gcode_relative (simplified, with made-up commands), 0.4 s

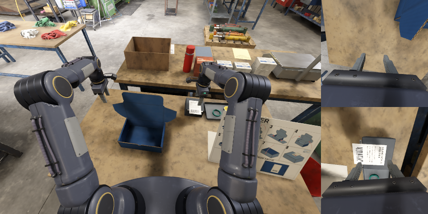R 618 -243 135, 0 0 -100, 100 -1 0, 71. L 591 324 180, 0 0 -100, -100 1 0, 50. Base. Head 0 50. Camera 52 -1 737, 64 0 -77, 0 -100 0

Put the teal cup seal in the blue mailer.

T1 G91 G1 X-0.2 Y-0.5 Z0.1
T2 G91 G1 X-0.2 Y-0.5 Z0.4 A0.1 B0.1 C0.0 S50.3
M100 (base) 33.3 -40.8 2.1
